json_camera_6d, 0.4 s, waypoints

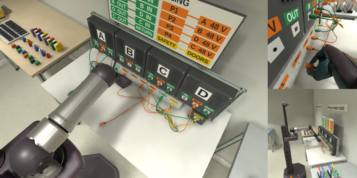R -32 -53 1127, 34 10 93, 77 54 -34, 4, tips 16 33 124, 16 59 125, 7 45 63, -10 43 56, -22 42 51. Base. Camera 1760, 3 -56 -83
{"arm": {"position": [-0.032, -0.053, 1.127], "rotation": [0.534, -0.839, -0.105, 0.772, 0.535, -0.342], "gripper": 0.004, "thumb": [0.016, 0.033, 0.124], "index": [0.016, 0.059, 0.125], "middle": [0.007, 0.045, 0.063], "ring": [-0.010, 0.043, 0.056], "little": [-0.022, 0.042, 0.051]}, "base": [0.000, 0.000, 0.000]}

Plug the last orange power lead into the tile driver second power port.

{"arm": {"position": [-0.029, -0.051, 1.132], "rotation": [0.534, -0.839, -0.107, 0.773, 0.535, -0.341], "gripper": 0.000, "thumb": [0.017, 0.041, 0.122], "index": [0.017, 0.050, 0.122], "middle": [0.007, 0.045, 0.063], "ring": [-0.010, 0.043, 0.056], "little": [-0.022, 0.042, 0.051]}, "base": [0.000, 0.000, 0.000]}
